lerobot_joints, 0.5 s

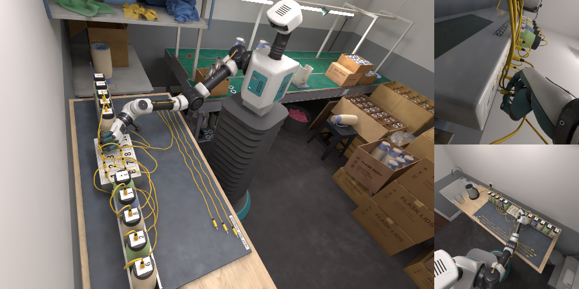R joints 45 10 58 53 -40 -119, 768 -258 124, 89 -24 -38, 29 95 8, 0, tips 17 36 106, 19 57 108, 6 45 63, -11 43 56, -22 42 51. Torso joints 427. Base. Camera 1011 446 870, -62 -38 -68, -67 72 21
{"j1.pos": 44.8, "j2.pos": 9.5, "j3.pos": 58.4, "j4.pos": 52.7, "j5.pos": -39.6, "j6.pos": -119.0, "grip.pos": 0, "thumb_x.pos": 17.3, "thumb_y.pos": 35.9, "thumb_z.pos": 105.8, "index_x.pos": 18.5, "index_y.pos": 56.7, "index_z.pos": 107.5, "middle_x.pos": 6.4, "middle_y.pos": 44.9, "middle_z.pos": 62.6, "ring_x.pos": -10.5, "ring_y.pos": 42.7, "ring_z.pos": 55.9, "little_x.pos": -22.2, "little_y.pos": 42.2, "little_z.pos": 50.8, "t1.pos": 426.9, "forward.pos": 0.0, "left.pos": 0.0, "turn_left.pos": 0.0}

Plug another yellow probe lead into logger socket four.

{"j1.pos": 45.1, "j2.pos": 9.6, "j3.pos": 57.3, "j4.pos": 53.4, "j5.pos": -39.3, "j6.pos": -119.8, "grip.pos": 0, "thumb_x.pos": 19.2, "thumb_y.pos": 48.6, "thumb_z.pos": 99.2, "index_x.pos": 20.8, "index_y.pos": 45.1, "index_z.pos": 101.0, "middle_x.pos": 6.4, "middle_y.pos": 44.7, "middle_z.pos": 63.1, "ring_x.pos": -10.7, "ring_y.pos": 42.8, "ring_z.pos": 55.6, "little_x.pos": -21.6, "little_y.pos": 41.8, "little_z.pos": 50.8, "t1.pos": 426.8, "forward.pos": 0.0, "left.pos": -0.1, "turn_left.pos": 0.0}
